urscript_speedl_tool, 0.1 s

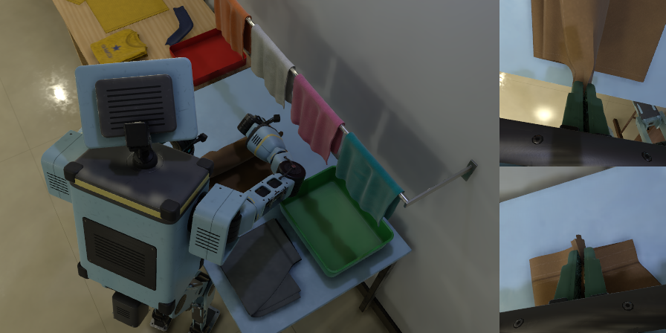R 100 1638 1225, 53 77 36, 51 6 -86, 6. L -236 1542 990, -2 100 2, 51 3 -86, 2. Base. Camera 1730, 0 84 55, 100 1 0

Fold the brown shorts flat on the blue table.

speedl(in_tool([-0.020, 0.033, 0.025, 0.16, 0.02, 0.13]), a=5) # right
rq_move(239) # right
speedl(in_tool([-0.002, 0.115, 0.063, 0.12, 0.00, 0.00]), a=5) # left
rq_move(254) # left
set_base([0.000, 0.000, 0.00])
